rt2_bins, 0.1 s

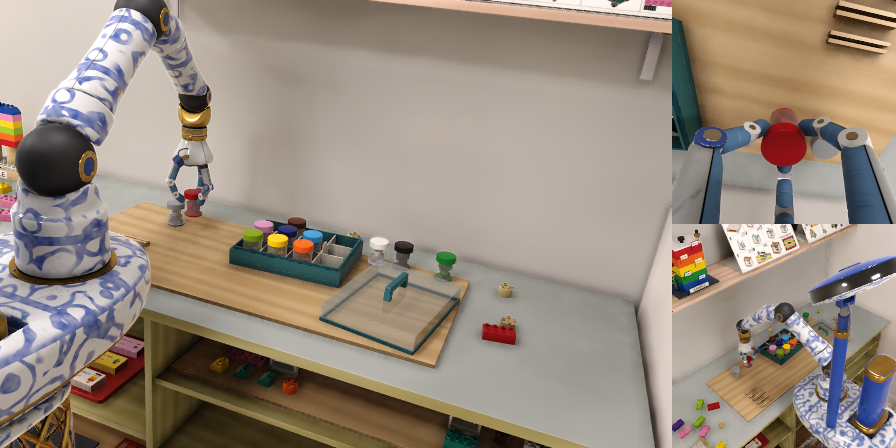R 589 108 106, 0 0 -100, 33 94 0, 37, tips 0 -27 145, 23 14 145, -23 14 145. Base. Camera -629 -697 625, 88 31 -36, 36 -93 10

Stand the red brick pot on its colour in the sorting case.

0 126 112 136 128 127 130 215 128 128 128 128 128 128 128 128 128 128 128 128
